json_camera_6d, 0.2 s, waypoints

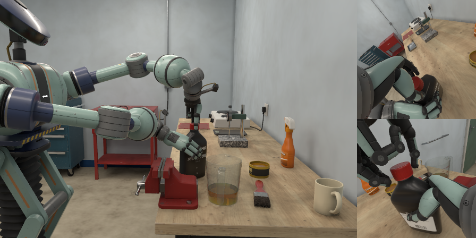R 68 131 1194, 61 57 55, 59 14 -79, 49, tips 15 7 125, 21 71 125, 4 72 125, -12 72 121. L 69 28 1178, 0 99 17, -3 17 -99, 50, tips 15 -14 124, 24 -79 126, 6 -80 125, -10 -40 66. Camera 439, 0 -99 -16
{"right": {"position": [0.068, 0.131, 1.194], "rotation": [0.528, -0.811, 0.253, 0.591, 0.137, -0.795], "gripper": 0.049, "thumb": [0.015, 0.007, 0.125], "index": [0.021, 0.071, 0.125], "middle": [0.004, 0.072, 0.125], "ring": [-0.012, 0.072, 0.121]}, "left": {"position": [0.069, 0.028, 1.178], "rotation": [1.000, 0.005, -0.027, -0.027, 0.168, -0.985], "gripper": 0.050, "thumb": [0.015, -0.014, 0.124], "index": [0.024, -0.079, 0.126], "middle": [0.006, -0.080, 0.125], "ring": [-0.010, -0.040, 0.066]}}

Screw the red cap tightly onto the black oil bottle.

{"right": {"position": [0.070, 0.136, 1.194], "rotation": [0.532, -0.808, 0.254, 0.591, 0.138, -0.795], "gripper": 0.035, "thumb": [0.014, 0.050, 0.115], "index": [0.020, 0.051, 0.119], "middle": [0.005, 0.058, 0.121], "ring": [-0.012, 0.067, 0.120]}, "left": {"position": [0.071, 0.029, 1.178], "rotation": [1.000, 0.007, -0.030, -0.030, 0.169, -0.985], "gripper": 0.050, "thumb": [0.015, -0.014, 0.124], "index": [0.023, -0.079, 0.126], "middle": [0.006, -0.080, 0.125], "ring": [-0.010, -0.040, 0.066]}}
